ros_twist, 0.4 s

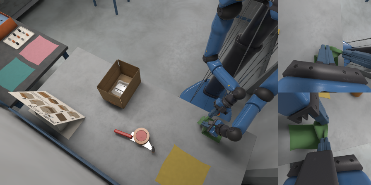R 441 -20 112, 54 -29 -79, -5 -95 32, 2. L 519 -34 110, -21 -57 -79, -98 18 12, 3. Base. Camera 963 -202 1239, -35 -25 -90, -50 87 -5

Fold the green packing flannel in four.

right_twist: {linear: {x: 0.000, y: 0.006, z: -0.005}, angular: {x: 0.00, y: 0.00, z: 0.00}}
right_gripper: {position: 0.000}
left_twist: {linear: {x: 0.000, y: 0.006, z: -0.002}, angular: {x: -0.02, y: 0.01, z: 0.00}}
left_gripper: {position: 0.006}
cmd_vel: {linear: {x: 0.000, y: 0.000}, angular: {z: 0.000}}
